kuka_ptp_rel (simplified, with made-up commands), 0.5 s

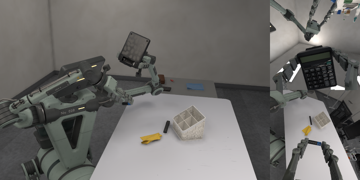R joints 120 27 -76 91 135 -71 139, 442 108 300, -5 72 -69, 91 32 27, 49. L joints 13 88 44 127 141 -32 9, 369 178 452, 51 -84 21, 85 44 -28, 103. Torso joints 145. Camera 1389 -509 789, -76 54 -36, 57 82 2

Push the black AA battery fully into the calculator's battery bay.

R: PTP_REL {A1 0.28, A2 -7.99, A3 8.10, A4 -20.73, A5 15.80, A6 -7.86, A7 11.51}
R: GRIP(38.1)
L: GRIP(93.9)
